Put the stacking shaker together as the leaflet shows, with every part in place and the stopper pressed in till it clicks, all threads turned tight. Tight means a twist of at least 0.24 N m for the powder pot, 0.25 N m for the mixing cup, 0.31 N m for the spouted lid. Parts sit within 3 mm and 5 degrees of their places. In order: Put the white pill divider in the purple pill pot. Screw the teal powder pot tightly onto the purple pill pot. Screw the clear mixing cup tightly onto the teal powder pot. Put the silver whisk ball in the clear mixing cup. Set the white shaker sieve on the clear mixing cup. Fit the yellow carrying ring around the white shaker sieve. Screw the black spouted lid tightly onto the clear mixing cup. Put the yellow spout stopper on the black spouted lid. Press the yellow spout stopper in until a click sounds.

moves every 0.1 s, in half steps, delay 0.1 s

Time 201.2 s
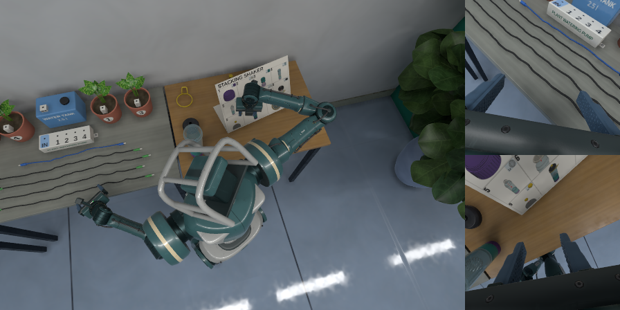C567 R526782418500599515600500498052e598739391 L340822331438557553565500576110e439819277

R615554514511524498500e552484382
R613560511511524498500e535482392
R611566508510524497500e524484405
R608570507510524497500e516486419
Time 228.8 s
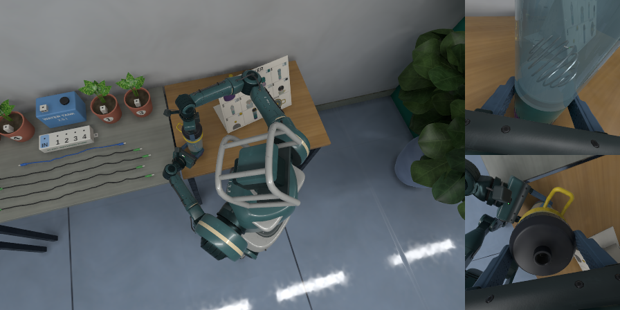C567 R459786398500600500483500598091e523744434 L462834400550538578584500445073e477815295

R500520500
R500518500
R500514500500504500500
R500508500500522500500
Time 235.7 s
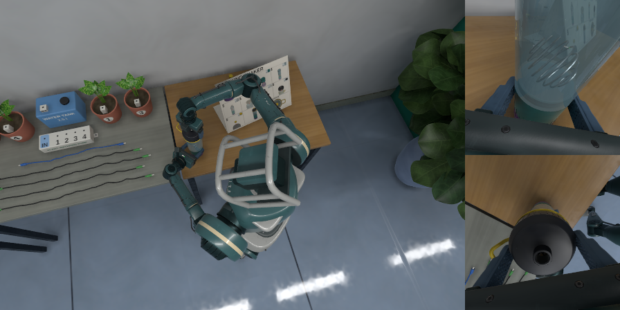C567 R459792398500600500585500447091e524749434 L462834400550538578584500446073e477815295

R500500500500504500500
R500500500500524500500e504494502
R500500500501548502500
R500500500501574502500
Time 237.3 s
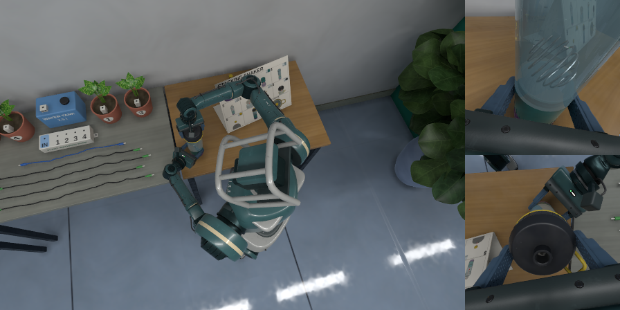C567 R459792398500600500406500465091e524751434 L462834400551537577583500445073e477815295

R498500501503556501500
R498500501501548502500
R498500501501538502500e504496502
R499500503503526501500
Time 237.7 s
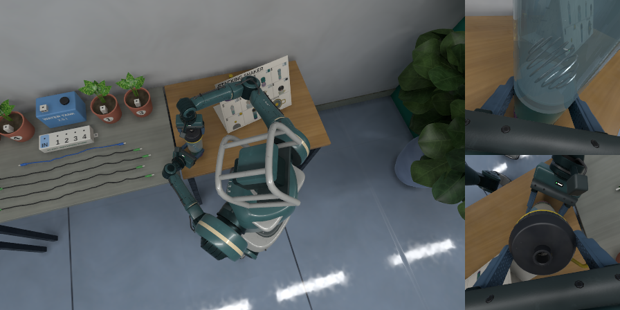C567 R459792398500600499400500497091e523752433 L462834400553538576582500443074e476814296

hold
hold
R499500503501508502519 L498500501500490500528
hold
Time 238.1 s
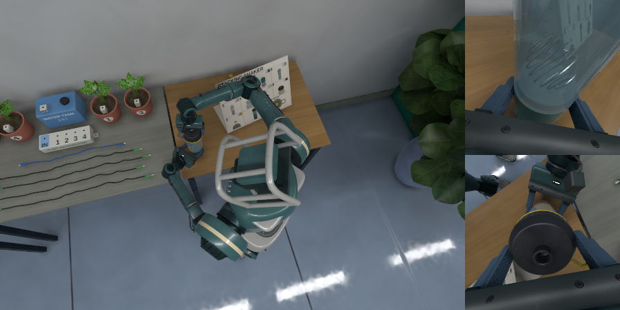C567 R459792398500600500400500505091e523752434 L462834400553538576582500443074e475814296

R500500500502506499500
hold
hold
hold
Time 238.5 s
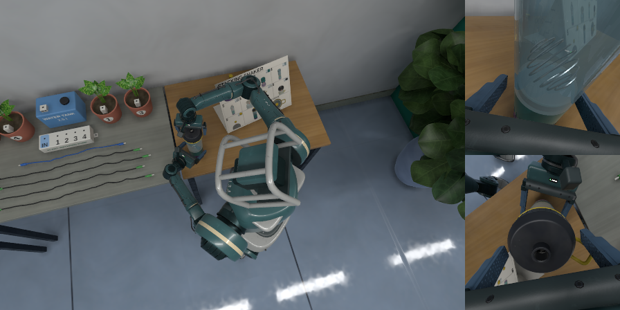C567 R459792398500600500400500508110e523751433 L462834400550538578584500446102e477814295

L500500500
R502490499
R503478501498502501500e506476506
R509458511492512502500e520460514 L497498495
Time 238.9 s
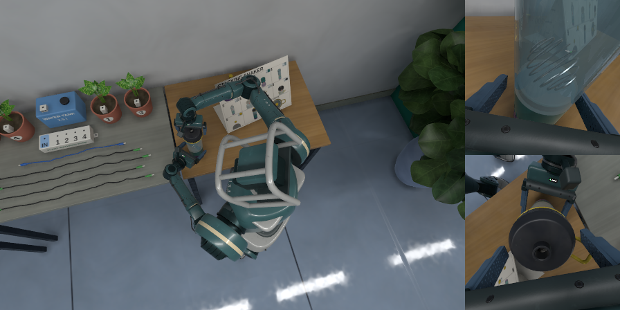C567 R459790398500600500400500509110e523751434 L462834401550538578584500446102e477815295

R520442526485526502500 L494498490
R536440546473548506500 L488496484
R546446563463566512500 L483492475
R549448573460572519500 L469482455501502502500
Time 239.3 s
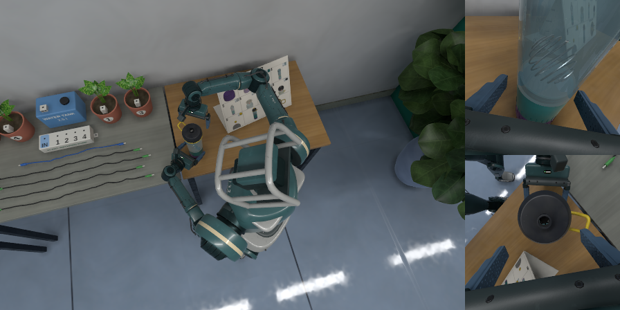C567 R465779405494599486406500535110e532745438 L460833398550538578584500446102e476815294

R543448574465570523500 L452472438
R536446574469568527500 L436458429500504500500
R533446578471566530500 L426448428498506501500
R532444583474560536500 L420442431498508501500
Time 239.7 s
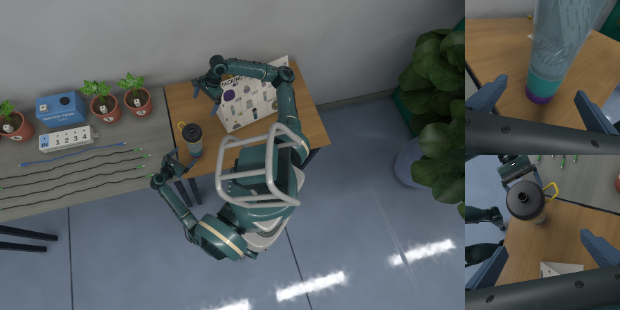C567 R474767422464589472437499578110e559747443 L448826384551538577583500444102e471816286

R533440589478556538500 L420442433498508501500
R535436593484552540500 L420440433497508502500
R536434595488550539500 L419440432498508504500
R532444579492540535500 L419440432498506504500
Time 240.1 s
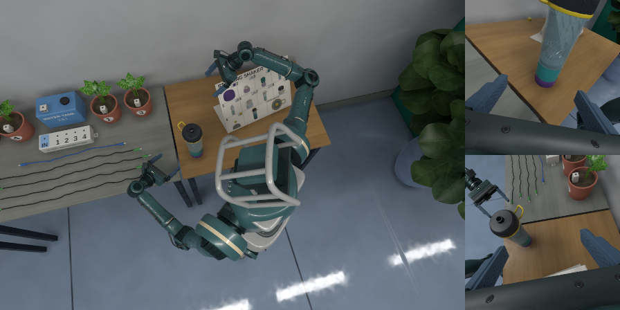C567 R481756439434573479470500595110e584745439 L433815371555540574580500440102e457811281

R524460558496528525500 L421440432498506501500
R512478532499514514500 L423438431498506501500e429448465
L420438431498506504500e421432447
R500500500500500500500 L422440430496506505500e425422442
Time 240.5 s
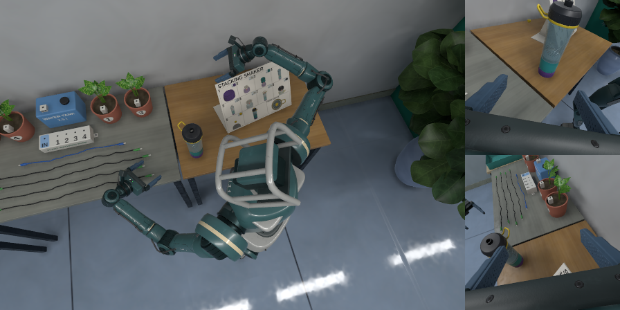C567 R486746452418557493492500600110e597742433 L413800354557543570577500437102e443802276

L425438430e433420449
R500502500 L427436429498502504500e442416455
L427438429496502505500e449414465
L428438428496502505500e457412469
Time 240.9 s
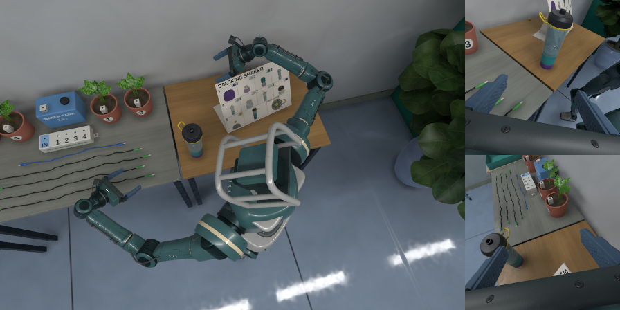C567 R486746452418557493492500600110e597742433 L396787339558546567576500435102e428784264

L432438426496500505500e464414474
L440440428496496505500e474422478
L449442432493492504500e482432481
L463444432491488505500e492442463
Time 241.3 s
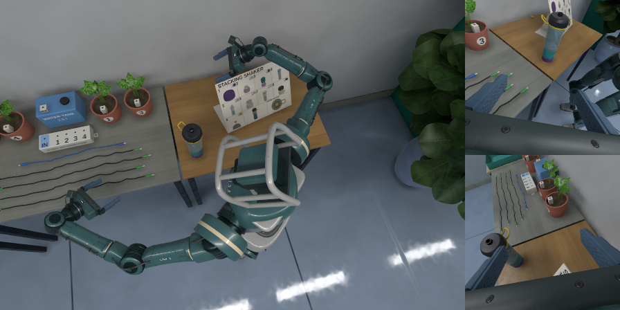C567 R486746452418557493492500600110e597742433 L382774322555550566577500436102e420766259

L474448432492484507500e502458448
L493460444492482507500
L509476464493482504500
L512490484
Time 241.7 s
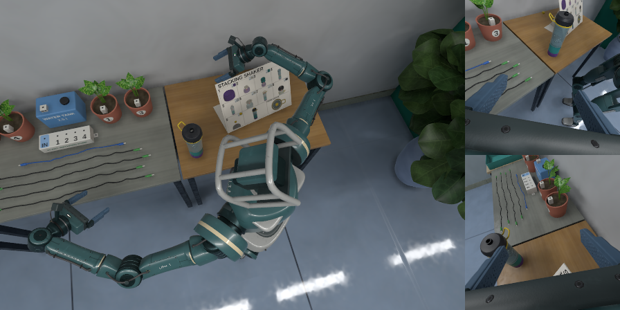C567 R486746452418557493492500600110e597742433 L378764309545557569584500446102e420757249

L506498494498496501500
hold
L500500500
hold
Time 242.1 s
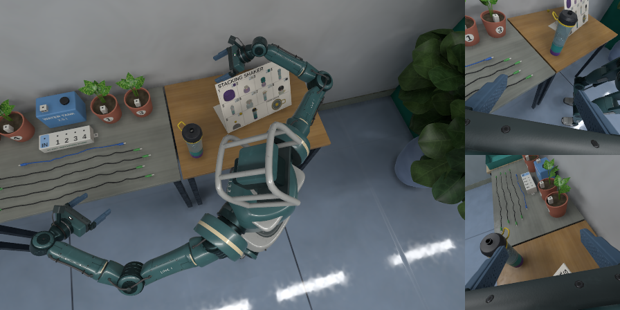C567 R486746452418557493492500600110e597742433 L379763308542558570586500449102e422757243

hold
B500500498
B501501494
B501501488
B501501482
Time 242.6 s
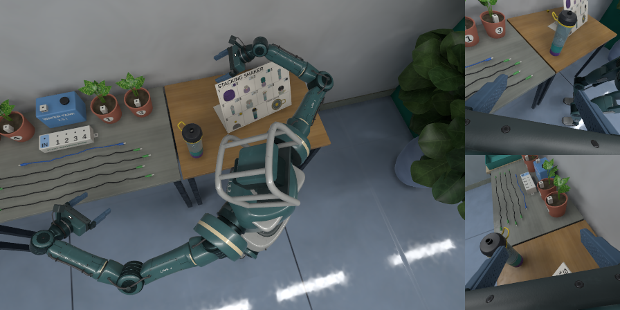C567 R487746452418557494492500600110e598742433 L379763309542558570586500448102e422757244

B501501475
B502502468
B503502462
B503503458
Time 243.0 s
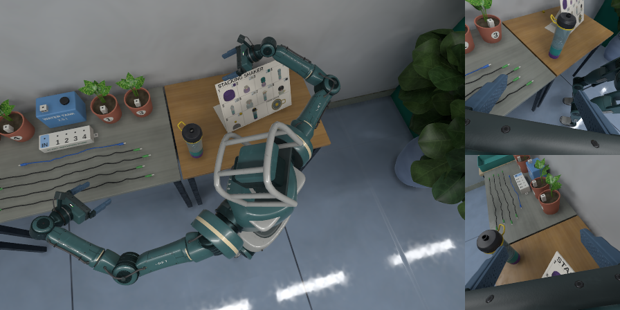C567 R497746455418557500500500600110e606742428 L379763320547558567582500442102e416757253

B503503452
B503503447
B504503441
B505504437
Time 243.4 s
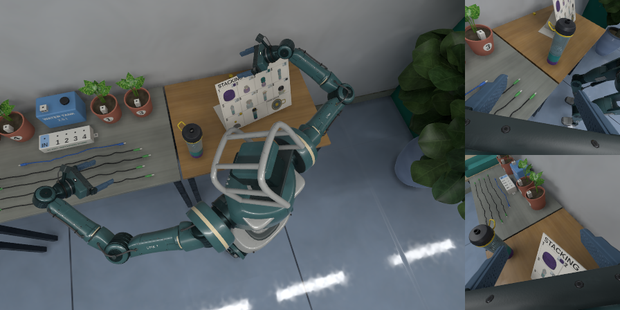C567 R515746459419557512514500599110e620742416 L380763343556558559572500431102e407757270

B505504433
B505504429
B505504425
B505504422
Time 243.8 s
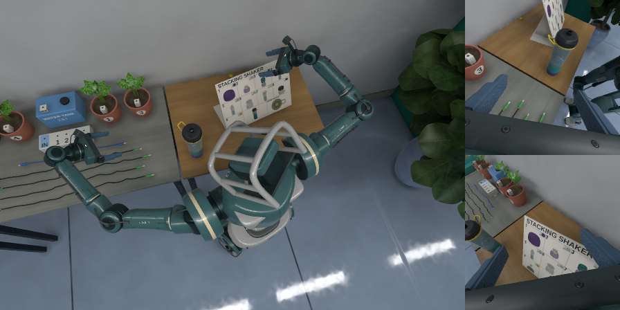C567 R543746461423557528533500594110e636742398 L386763373567558547557500418102e399757297

B505505419
B505505418
L500500500 B506505417
B506505416
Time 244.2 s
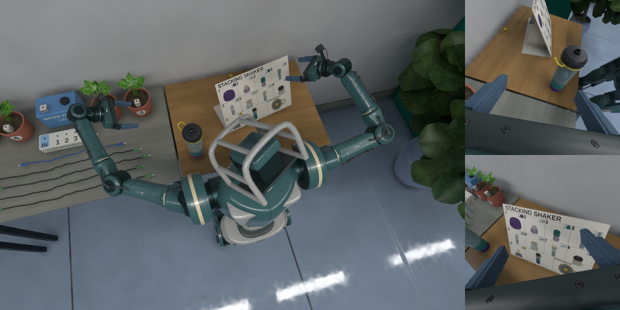C567 R576746454432557545555500583110e651742371 L403763407576558529536500407102e396757330

B506505415
B506504415
B506504416
B506505416
